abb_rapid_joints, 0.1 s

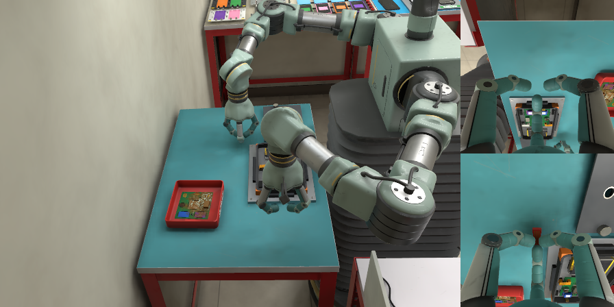R joints 99 15 -106 91 -108 91 76, 505 -27 29, 0 0 -100, -87 49 0, 8, tips 0 -13 132, 10 6 132, -10 6 131. L joints 95 70 -86 123 -124 119 44, 386 345 94, 0 0 -100, 86 51 0, 22, tips 0 20 132, 16 -10 133, -16 -10 133. Torso joints 254. Base. Camera 403 1055 825, 10 -78 -62, -99 -6 -9
T_ROB_R: MoveAbsJ [99.0,14.7,-105.6,90.9,-108.3,91.3,76.4], vmax, fine, tool0;
T_ROB_R: g_MoveTo 7.5;
T_ROB_R: Set_thumb [0.0,-12.5,131.9];
T_ROB_R: Set_index [10.1,5.8,131.8];
T_ROB_R: Set_middle [-9.6,5.6,131.4];
T_ROB_L: MoveAbsJ [95.4,69.9,-85.6,123.2,-124.0,119.0,43.9], vmax, fine, tool0;
T_ROB_L: g_MoveTo 22.5;
T_ROB_L: Set_thumb [0.0,19.9,132.5];
T_ROB_L: Set_index [16.3,-9.7,132.7];
T_ROB_L: Set_middle [-16.2,-9.7,132.6];
Set_torso [254.1];
Set_base [0.0,0.0,0.0];

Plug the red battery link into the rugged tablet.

T_ROB_R: MoveAbsJ [101.9,10.8,-102.7,95.3,-107.3,94.0,83.4], vmax, fine, tool0;
T_ROB_R: g_MoveTo 0.0;
T_ROB_R: Set_thumb [0.0,-9.8,130.2];
T_ROB_R: Set_index [6.6,3.6,129.6];
T_ROB_R: Set_middle [-6.5,3.7,129.3];
T_ROB_L: MoveAbsJ [95.4,69.9,-85.6,123.2,-124.0,119.0,43.8], vmax, fine, tool0;
T_ROB_L: g_MoveTo 22.9;
T_ROB_L: Set_thumb [0.0,19.4,131.7];
T_ROB_L: Set_index [17.1,-9.8,132.8];
T_ROB_L: Set_middle [-16.7,-9.9,132.3];
Set_base [0.1,0.1,0.0];
